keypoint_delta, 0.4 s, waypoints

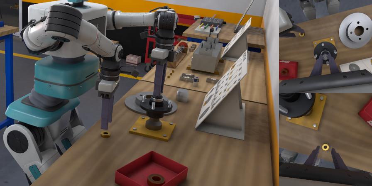R -60 571 1216, 0 100 0, -14 0 -99, 52. L 118 465 1304, 0 100 0, 37 0 93, 23. Base. Camera 625, 4 35 94, 99 -10 0

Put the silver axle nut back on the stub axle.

R500501501500500499500500500 L498502500529500496471500504 B499500500
